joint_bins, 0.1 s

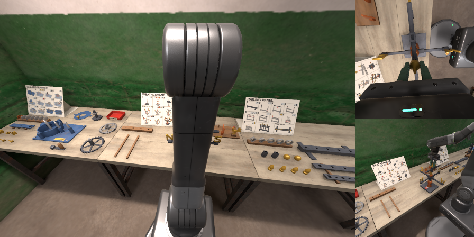R joints -6 14 96 0 70 -87, 439 -24 296, 0 0 -100, -100 -6 0, 27. Torso joints 421. Base. Head 7 38. Camera -84 11 736, 79 10 -61, 12 -99 0

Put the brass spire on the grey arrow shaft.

128 128 128 128 128 155 34 128 128 128 128 128 128
